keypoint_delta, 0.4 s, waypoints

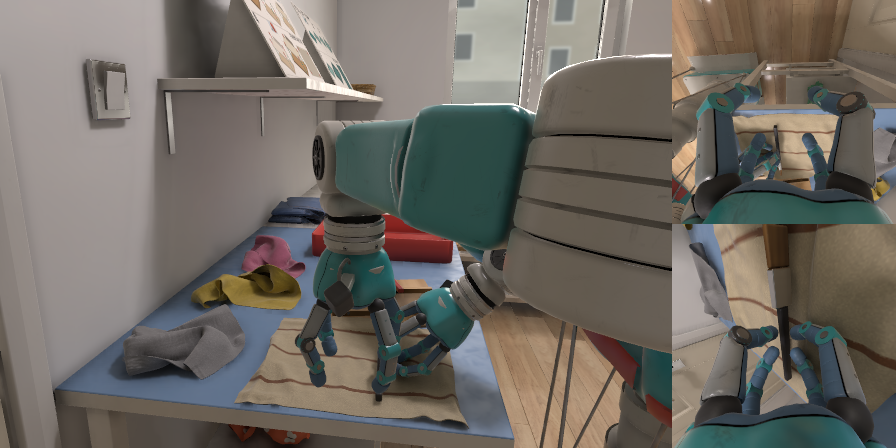R 81 345 607, -73 67 13, 34 52 -79, 24, tips 0 -18 123, 18 0 123, 0 20 123, -17 0 122. L 19 259 439, 0 100 -1, -82 0 -57, 70, tips 0 42 123, 41 0 123, 0 -42 123, -41 0 123. Base. Camera 371, 0 24 97, 100 0 0

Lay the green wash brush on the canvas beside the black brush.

R501490504502503501507507494t500498499i502500500m500500500r497500500 L500500500496500497504500503t500500500i500500500m500500500r500500500 B500500500
